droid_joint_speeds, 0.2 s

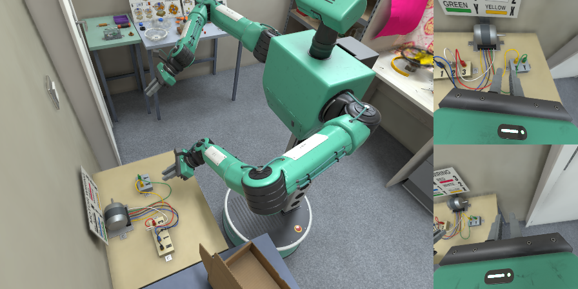R joints 108 74 -114 130 42 -59 -107, 581 -343 319, 76 -1 -64, -1 -100 1, 16. L joints 92 15 -122 105 22 -61 -71, 629 -25 152, 75 -21 -63, -27 -96 0, 16. Torso joints 716. Base. Camera 750 586 1034, -32 -58 -75, -90 43 5

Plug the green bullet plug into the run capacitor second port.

done
